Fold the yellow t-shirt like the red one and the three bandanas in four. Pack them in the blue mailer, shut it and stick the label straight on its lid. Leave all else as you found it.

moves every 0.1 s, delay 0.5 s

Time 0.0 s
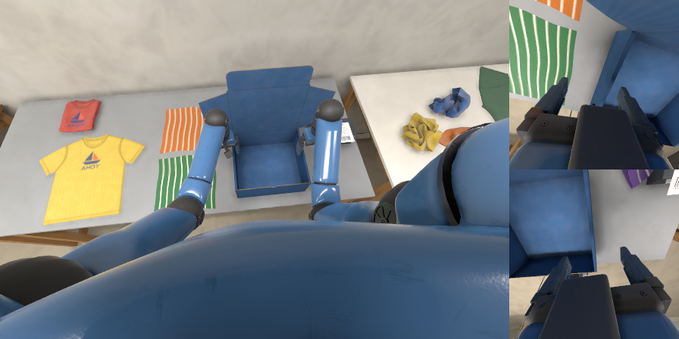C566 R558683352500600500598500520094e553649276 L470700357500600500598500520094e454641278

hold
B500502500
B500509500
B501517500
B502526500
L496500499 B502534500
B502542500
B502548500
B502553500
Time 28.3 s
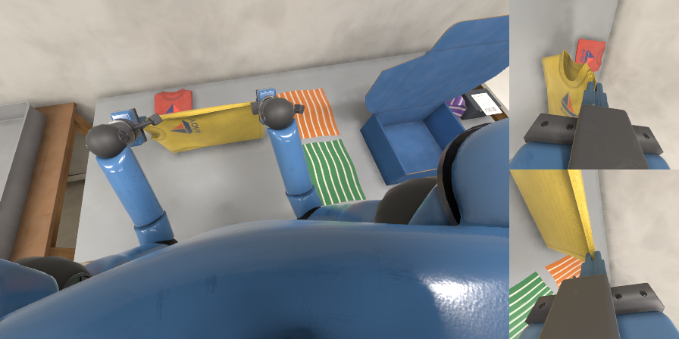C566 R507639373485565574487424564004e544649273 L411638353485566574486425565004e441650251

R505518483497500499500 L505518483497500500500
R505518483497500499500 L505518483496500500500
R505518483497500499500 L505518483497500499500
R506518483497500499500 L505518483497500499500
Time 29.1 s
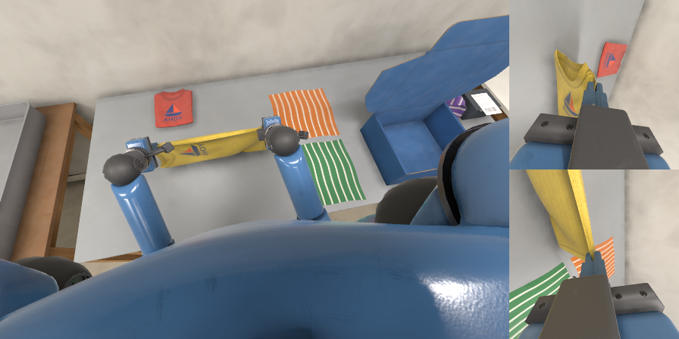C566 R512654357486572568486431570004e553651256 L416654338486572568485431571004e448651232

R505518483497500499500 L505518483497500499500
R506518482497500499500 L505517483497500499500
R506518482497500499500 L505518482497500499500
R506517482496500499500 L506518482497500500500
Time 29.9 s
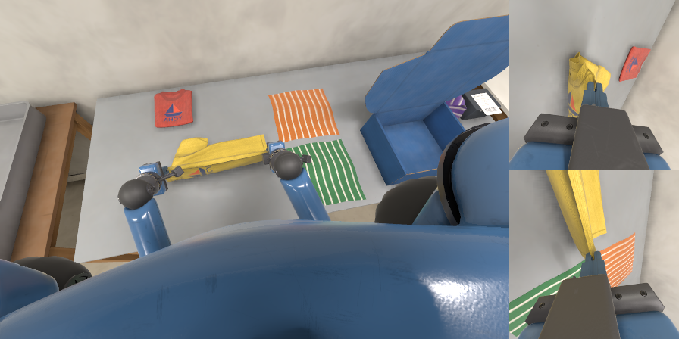C566 R517671342487578562484437576004e563648240 L421670323488578561484438577004e454648215

R506517481496500499500 L506516481496500499500
R506516481496500499500 L505516481496500500500
R506516481496500499500 L505516481496500500500
R505516480496500499500 L506516480496500499500
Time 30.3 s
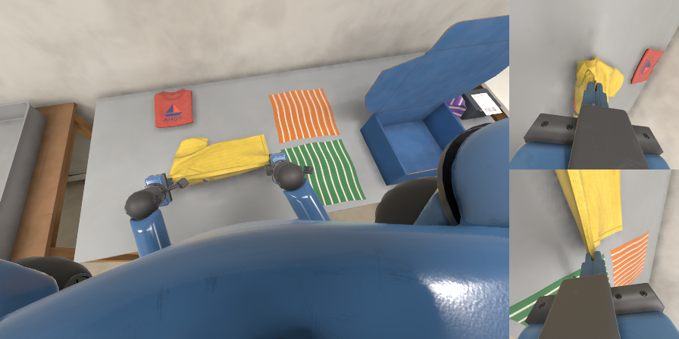C566 R519678334488581558484441579004e567646234 L424678315488581557483442580004e457645207

R505515481496500499500 L506515481496500499500
R505514482496500500500 L505514482496500499500
R505512483496500500500 L504512483496500499500
R504510485497500499500 L504510485497500499500
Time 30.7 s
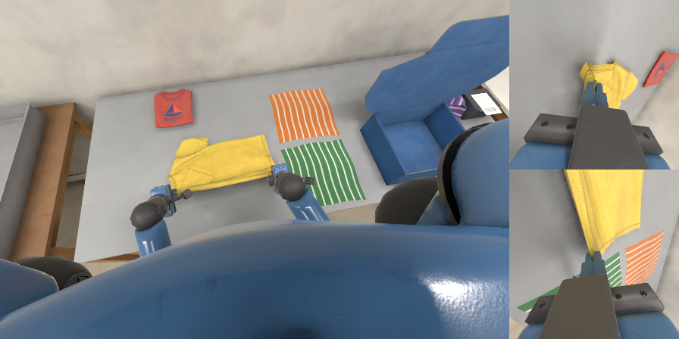C566 R521686326489584553483446582004e572644229 L426685307489584553483446582004e459642201

R503508489498500499500 L503507488497500500500
R502505492498500499500 L502504492
R501502495 L501502496
R501501498499500500500 L500501498
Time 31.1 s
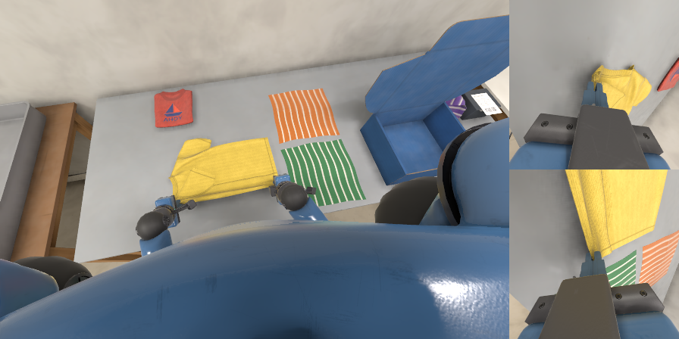C566 R524693318490587548483451585004e576641225 L429692298491587548482451586004e461639195

hold
R500500500
L500500500
R500500500500500500518 L500500500500500500519
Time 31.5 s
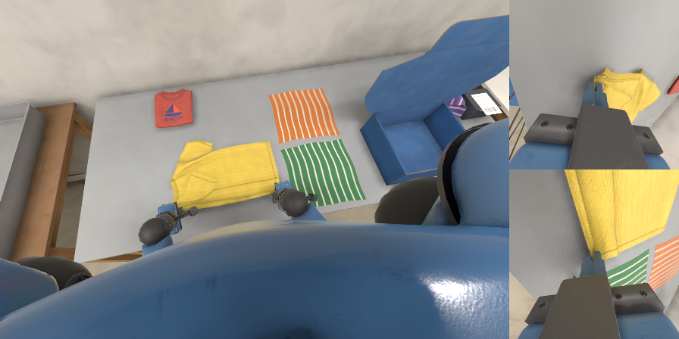C566 R525696313491589545482454587004e579639223 L430695293491589544482455587004e462637192

hold
hold
hold
hold
hold
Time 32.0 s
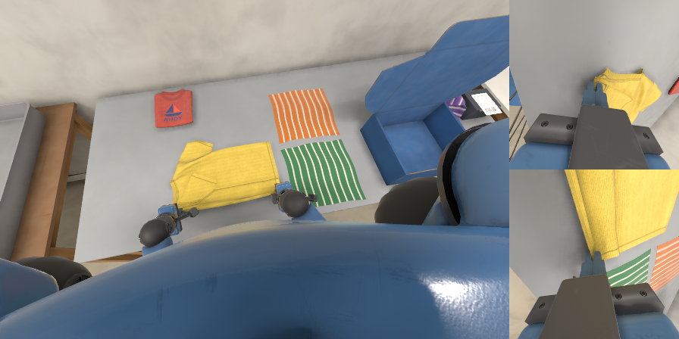C566 R525696312491589544482455587004e579639223 L430696292491589544482455587004e463637192

hold
hold
hold
hold
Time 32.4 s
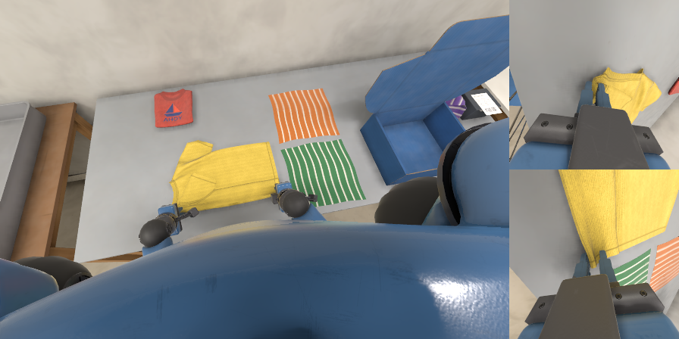C566 R525696312491589544482455587021e579639223 L430696292491589544482455587018e463637192

hold
R500499498 L501499498
R501497496 L501497496
R502493493 L501493493
R502489491 L502489492
R501483494499500500500 L502483494498500499500
R500478499497500500500 L501478499496500499500
R499478506494500499500 L499476508495500499500
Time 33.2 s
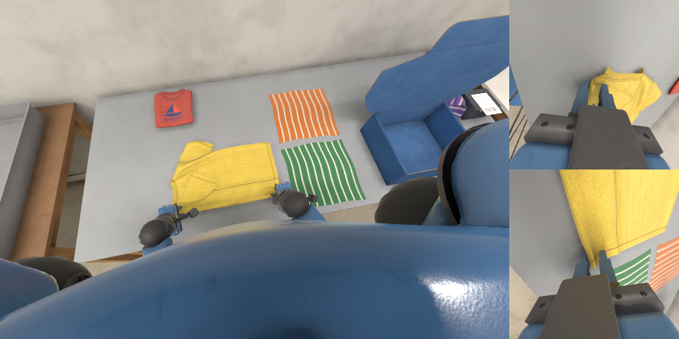C566 R525696311491589544482455587022e580639223 L430696292491589544482455587023e463637191

R497480513493500498500 L499477516493500499500
R496483517493500498500 L499481523493500498500
R496485519493500498500 L500484526493500498500
R496490521493500499500 L501489527493500499500
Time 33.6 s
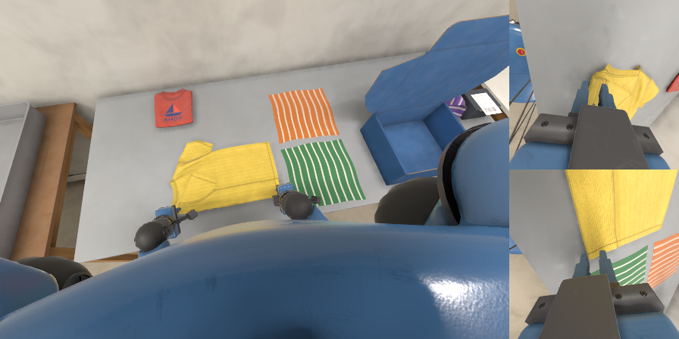C566 R526690309491590543482456588022e582637222 L431689289492590543482457588023e464635189

R496495522494500499500 L501494528493500499500
R495498522494500498500 L500498529493500498500
R494500522493500498500 L501500530494500498500
R494501523493500499500 L501501530494500499500
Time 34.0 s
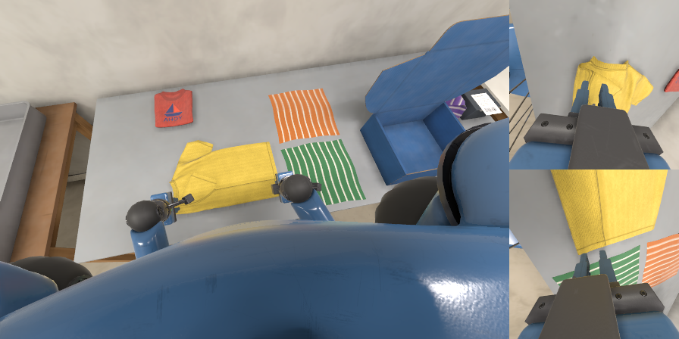C566 R525682314493594534481465592022e573643227 L431680297493594534481466592023e458642200

R494501523494500499500 L502502530494500499500
R494501522495500499500 L502502530495500499500
R494502522496500499500 L502502530496500499500
R494502522496501499500 L502503529496500499500
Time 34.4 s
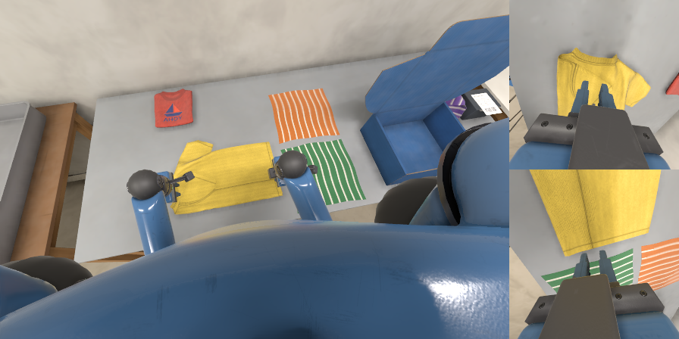C566 R523680324495597525480475595022e561649241 L431678309495597524480476595023e450649220

R494502522496500499500 L502503529496500499500
R494502523497500499500 L501503530497500499500
R493502523497500499500 L502503530497500499500
R493503522497500499500 L502503530497500499500
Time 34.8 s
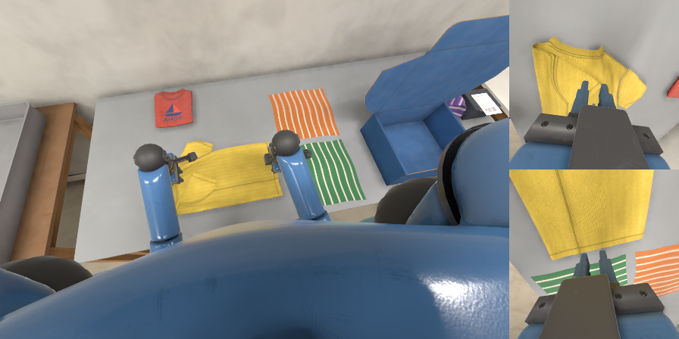C566 R520680333496599516480483597022e554651255 L432679321497599516480484597023e446651238

R494503522497500500500 L502504530497500499500
R494503522497500500500 L502504530497500499500
R494503522497500499500 L502504529497500499500
R494503521497500499500 L502504528497500500500
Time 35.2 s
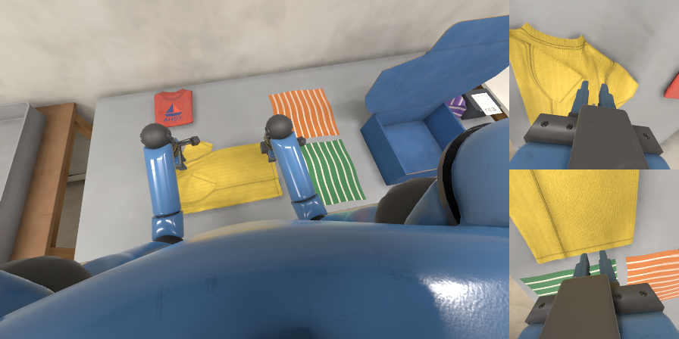C566 R518681343498599511480489597022e548650267 L432680334498599510479490597023e444649254

R495503519497500500500 L502504525498500500500
R496503515498500500500 L501503520499500499500
R497502511499500500500 L501502515499500499500
R498501507499500500500 L501501510
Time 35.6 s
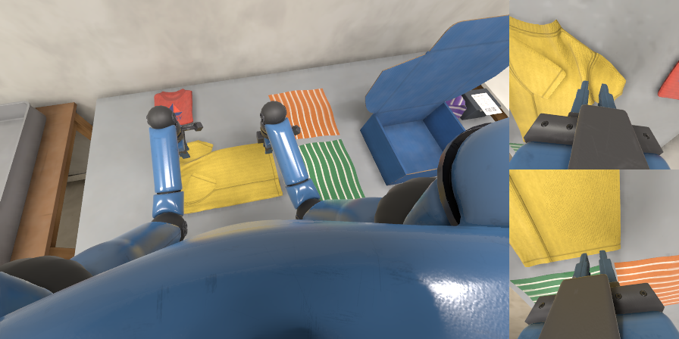C566 R514683354499600505480495598022e544648279 L433682349500600504479496598023e443645268

R498500505 L501500506
L500500503500500500500
hold
hold
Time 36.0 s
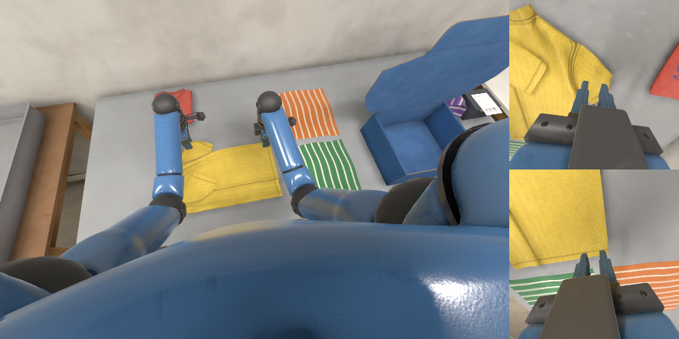C566 R512684361500600501480499598022e540645288 L434684358500600500479500598023e442640280

hold
R501502500500500500509 L500502499500500500509
R501505500 L501504499
R502509500 L502509499500501500500
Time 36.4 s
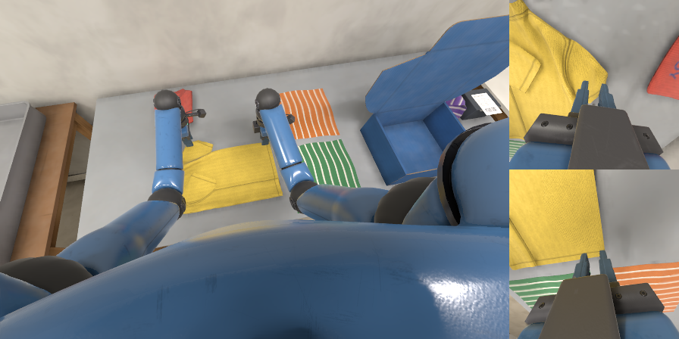C566 R512685363500600500480500598022e540644291 L434685362501600499479501598023e442638283

R502513500 L503513499
R503516501 L504516499
R504518501500501500500 L504518499
R503517501 L503517499
R502514501 L503514499
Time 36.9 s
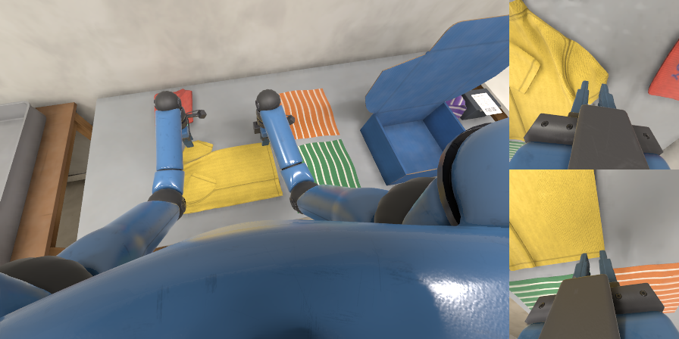C566 R512686364500600500480500598022e540644291 L435686362501600499479501598023e442638283

R502510501 L502510500
R502506500 L501506500
R501502500
L501501499
